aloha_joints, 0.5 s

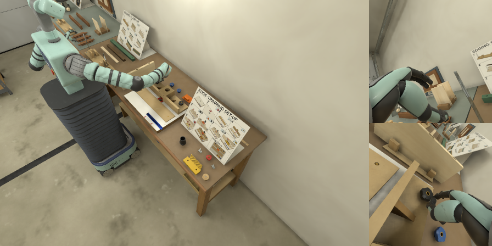R joints 51 51 -56 67 117 -70 -40, 526 -277 73, -5 -13 -99, 32 94 -14, 0, tips 28 65 80, 20 99 99, 5 34 54. L joints -34 22 42 106 112 -16 -43, 254 619 172, 78 14 -61, -46 -54 -71, 60, tips 12 -3 104, 18 -76 105, 4 -76 105. Torso joints 326. Base. Camera -139 -1324 1182, 39 46 -80, 76 -65 0
[-0.586, 0.376, 0.739, 1.857, 1.952, -0.288, -0.748, 0.75, 0.012, -0.003, 0.104, 0.018, -0.076, 0.105, 0.004, -0.076, 0.105, 0.885, 0.898, -0.972, 1.161, 2.044, -1.214, -0.698, 0.00, 0.028, 0.065, 0.080, 0.020, 0.099, 0.099, 0.005, 0.034, 0.054, 0.326, 0.000, 0.000, 0.000]

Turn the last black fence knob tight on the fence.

[-0.585, 0.376, 0.739, 1.856, 1.952, -0.288, -0.748, 0.75, 0.013, -0.003, 0.104, 0.018, -0.076, 0.105, 0.003, -0.077, 0.105, 0.819, 0.987, -0.959, 1.296, 2.027, -1.179, -0.673, 0.00, 0.028, 0.065, 0.080, 0.021, 0.092, 0.102, 0.005, 0.034, 0.054, 0.326, 0.000, 0.000, 0.001]
